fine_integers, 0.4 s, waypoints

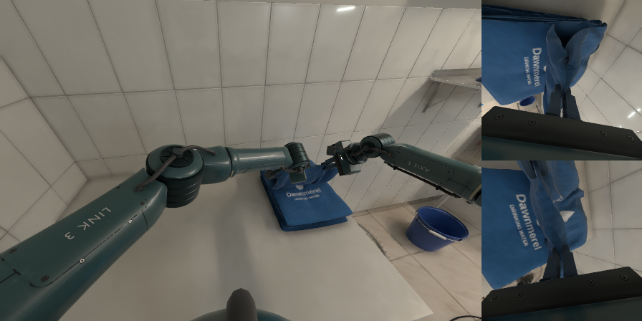R 647 -330 990, 57 23 -79, 78 16 61, 7. L 616 -203 992, 61 -30 -73, 79 15 59, 6. Base. Head 0 36. Camera 117 0 1402, 81 0 -59, 0 -100 0
64721,-32952,99047,16688,21199,7996,680,61595,-20329,99151,16644,17438,2796,553,0,0,0,14,6291

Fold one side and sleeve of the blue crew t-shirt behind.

62206,-33594,96402,16428,21127,8186,747,59022,-20959,96557,16463,17346,3176,464,0,5,-4,34,6294
